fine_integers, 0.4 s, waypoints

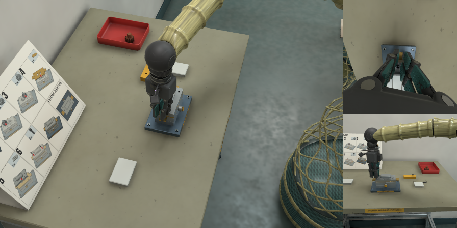R 885 139 94, 0 0 -100, 82 -57 0, 14. Camera 931 1039 1132, -6 -65 -76, -100 8 0
88466,13882,9405,27833,14524,-88,1380

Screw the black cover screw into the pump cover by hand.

86646,14134,9419,18531,25307,-44,1373
